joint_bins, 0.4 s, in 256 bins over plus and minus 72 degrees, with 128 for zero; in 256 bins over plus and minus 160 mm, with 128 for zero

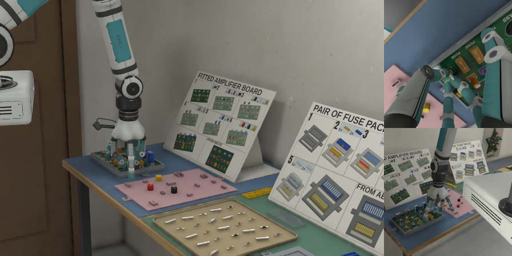R joints -27 46 119 17 16 -7, 432 212 30, -3 7 -100, 95 30 -1, 8, tips 0 -12 146, 90 -29 145, 6 10 145, -6 10 146, -91 -30 145. Torso joints 761. Base. Camera 228 -1583 650, 21 94 -27, 98 -22 0

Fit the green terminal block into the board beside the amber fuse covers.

128 128 128 128 128 128 19 128 117 133 128 128 128 133 136 133 122 137 133 128 128 128 128 128 128 128
